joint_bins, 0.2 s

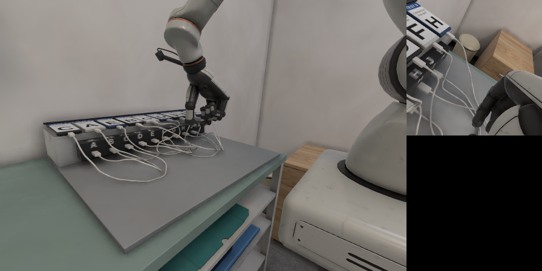R joints -6 15 118 -55 66 105, 541 -54 103, 4 11 -99, -4 -99 -12, 3, tips 24 49 154, 25 85 157, 9 61 105, -14 57 94, -30 55 84. Torso joints 507. Base. Camera 123 427 254, 62 -74 -27, -76 -65 5

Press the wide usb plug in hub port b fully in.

110 139 111 116 153 130 6 128 128 128 128 128 128 128 128 128 128 128 128 128 128 128 128 128 128 128
